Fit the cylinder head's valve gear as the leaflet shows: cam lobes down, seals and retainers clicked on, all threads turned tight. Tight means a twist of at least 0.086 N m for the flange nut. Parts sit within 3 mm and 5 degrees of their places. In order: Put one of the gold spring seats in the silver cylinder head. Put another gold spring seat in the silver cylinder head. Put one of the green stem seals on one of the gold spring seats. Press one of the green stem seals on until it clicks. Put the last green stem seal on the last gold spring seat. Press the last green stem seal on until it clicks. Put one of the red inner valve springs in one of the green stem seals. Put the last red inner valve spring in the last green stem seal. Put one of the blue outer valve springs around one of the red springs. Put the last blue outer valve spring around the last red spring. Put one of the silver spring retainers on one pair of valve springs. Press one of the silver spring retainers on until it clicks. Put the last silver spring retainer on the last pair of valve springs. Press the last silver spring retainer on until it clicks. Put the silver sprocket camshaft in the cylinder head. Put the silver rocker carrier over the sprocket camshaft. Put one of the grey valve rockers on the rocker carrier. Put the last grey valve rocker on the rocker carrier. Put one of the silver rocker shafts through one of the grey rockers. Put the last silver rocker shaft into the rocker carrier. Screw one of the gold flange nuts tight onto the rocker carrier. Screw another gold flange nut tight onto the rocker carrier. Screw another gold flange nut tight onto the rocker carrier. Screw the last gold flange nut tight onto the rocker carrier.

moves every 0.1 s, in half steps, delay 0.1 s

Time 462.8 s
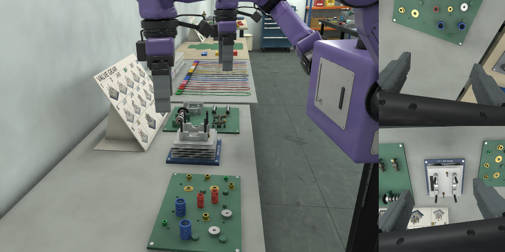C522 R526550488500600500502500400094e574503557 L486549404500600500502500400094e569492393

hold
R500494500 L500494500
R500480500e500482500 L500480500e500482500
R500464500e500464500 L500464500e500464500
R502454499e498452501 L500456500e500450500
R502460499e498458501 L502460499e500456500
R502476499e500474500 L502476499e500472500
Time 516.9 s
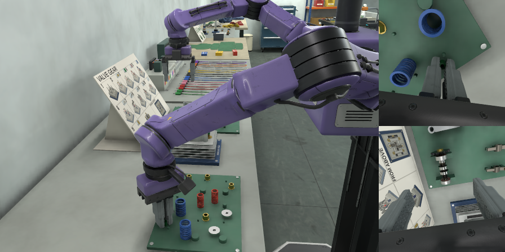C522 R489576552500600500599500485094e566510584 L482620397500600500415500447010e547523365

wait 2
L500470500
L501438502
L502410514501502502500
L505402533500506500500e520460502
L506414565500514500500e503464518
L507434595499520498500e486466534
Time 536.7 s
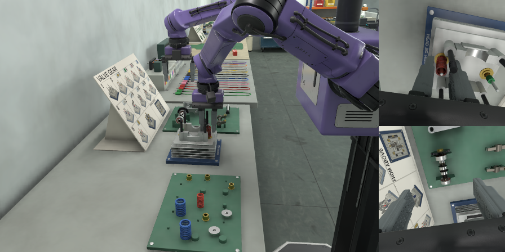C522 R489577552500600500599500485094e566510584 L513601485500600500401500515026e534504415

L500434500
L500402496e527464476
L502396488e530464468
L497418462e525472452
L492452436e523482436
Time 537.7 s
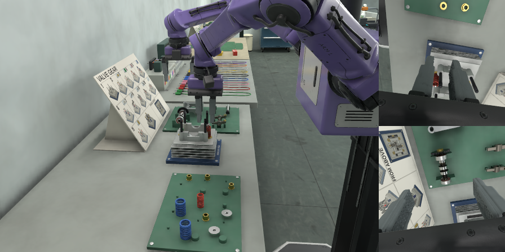C522 R489576552500600500599500485094e566510584 L510585461500600501401500515026e543498393

L486558374e526542407
L486560374e529546410
L486560374e533550414
L486560374e537554419
L485560376e542558424
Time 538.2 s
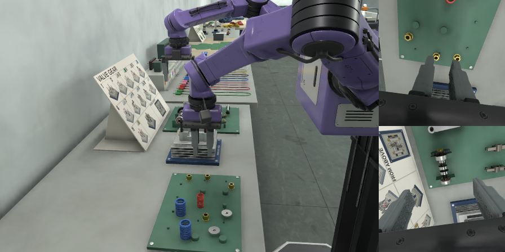C522 R489576552500600500599500485094e566510584 L506598433500600501401500515026e549508371

L487554388498498501500e540554435
L488544405e535546450
L493528438e522528471
Le510514487
hold
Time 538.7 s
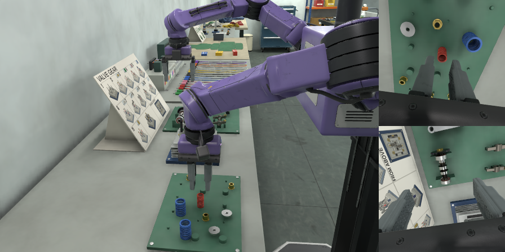C522 R489576552500600500599500485094e566510584 L504608413500600501401500514026e557519358

hold
hold
L500520500
L500540500
L500546500497500499500
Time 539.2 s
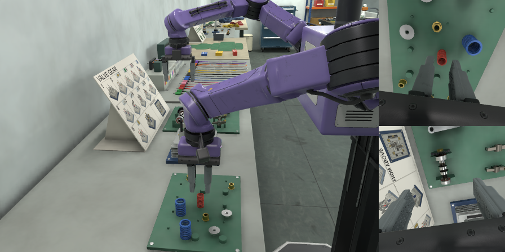C522 R489576552500600500599500485094e566510584 L504609413500600500401500514026e557519357

L498538501
L499522503
hold
hold
hold
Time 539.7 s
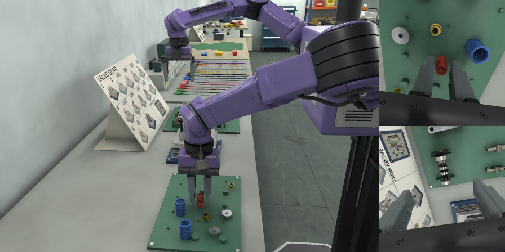C522 R489577552500600500599500485094e566510584 L503616413500600499401500514026e554520360

L502500499500500500487
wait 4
L500500500500500500496
hold
hold
L498468501
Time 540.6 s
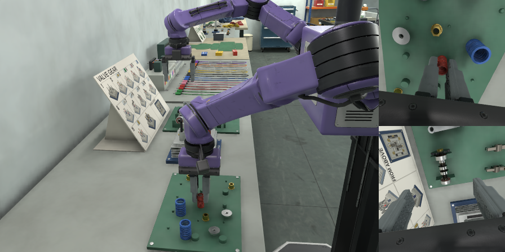C522 R489577552500600500599500485094e566510584 L504616413500600499401500514016e554520359

L497436508e518488492
L494412531e511468506
L493408560
L486418591
L482432612
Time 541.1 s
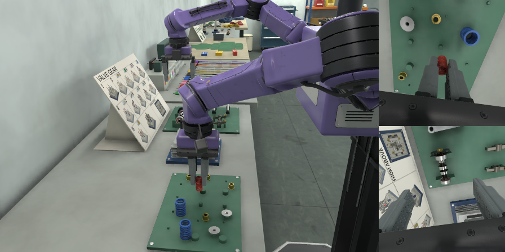C522 R489576552500600500599500485094e566510584 L503603417500600499401500514016e555516361

L481444623
L480448628e450462593
L480450628
L480450628
L480450628
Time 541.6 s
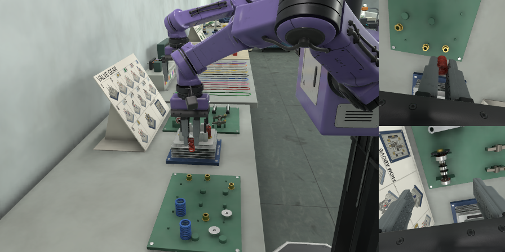C522 R489577552500600500599500485094e566510584 L499589443500600498401501514016e545504381

L481452630
L480460632e469494606
L478472633e470508608
L477484631
L479498624503500501500
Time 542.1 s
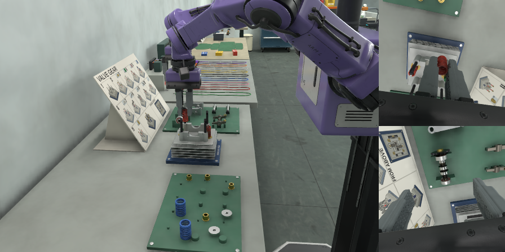C522 R489576552500600500599500485094e566510584 L494580472501600498401501514016e537501405

L483518598
L488538568
L492552534
L494556511
L498542501
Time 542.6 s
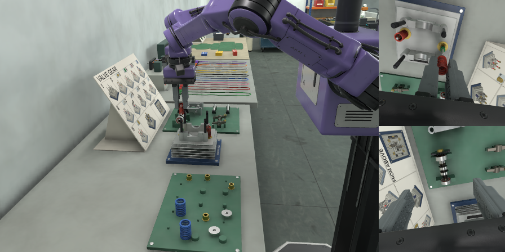C522 R489577553500600500599500485094e566510584 L491584492501600499401501514016e534507424

hold
hold
hold
L499500498
hold
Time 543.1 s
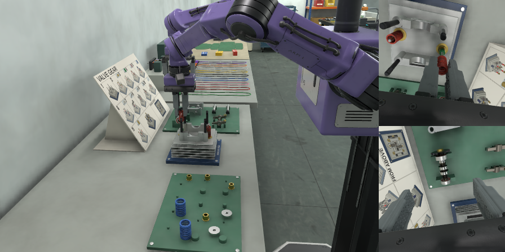C522 R489576552500600500599500485094e566510584 L491589493500600500401500514016e533509425

hold
hold
L499500498
hold
hold
L500502500
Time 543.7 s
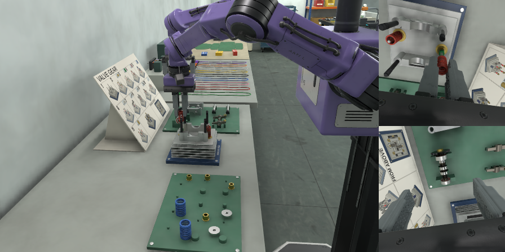C522 R489577552500600500599500485094e566510584 L491590492500600500401500514016e533509424

L500504500
L500508500
L500512500
L500518500
L500524500e492514501
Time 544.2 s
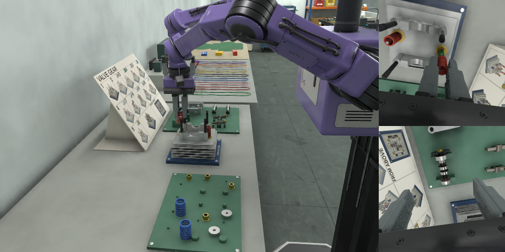C522 R489577552500600500599500485094e566510584 L491591492500600500401500514016e532509425

L500526500e491516499
L500524500
L500520500
L500518500
L502520499
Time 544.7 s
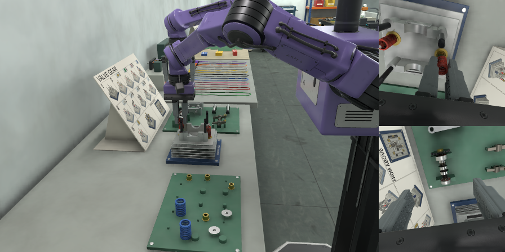C522 R489577552500600500599500485094e566510584 L491596492500600500401500514016e531512425

L502524499
L502530499
L500532500
hold
hold
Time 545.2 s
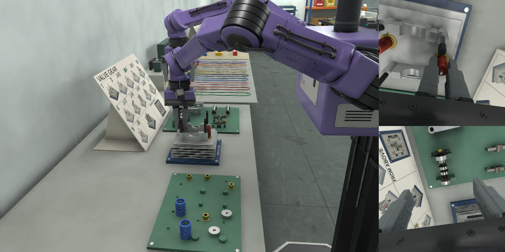C522 R489577552500600500599500485094e566510584 L491601493501600499401501514016e530514426

hold
hold
hold
L500500500500500500510
hold
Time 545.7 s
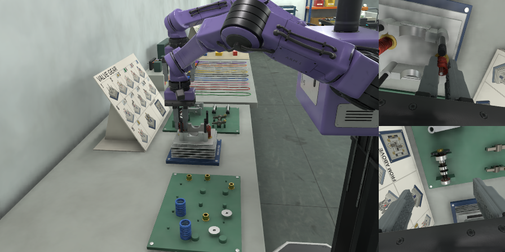C522 R489576552500600500599500485094e566510584 L491601492500600500401500514019e530514426

hold
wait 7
L503470501
L502438499
L501412491
L501410478e518460471
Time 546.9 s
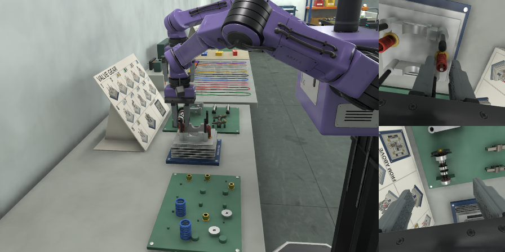C522 R489577552500600500599500485094e566510584 L491597493500600500401500514026e531512425

L500432450e514466446
L501462419500500500510e512474425
L500490392e512480406
L500508376e515488398
L501522369e518496395
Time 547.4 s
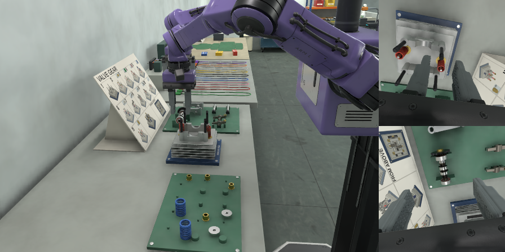C522 R489577552500600500599500485094e566510584 L491584480500600500401500514036e534504412

L502532371e520506398
L503540373e521514402
L501544374e523520406
L503546373e526526408
L503546373e530530411
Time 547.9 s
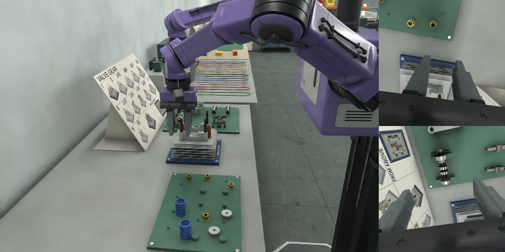C522 R489577552500600500599500485094e566510584 L491591452500600500401500514036e539506389

L502546376e535534413
L502546376
L502546376
L502546377
L501542389
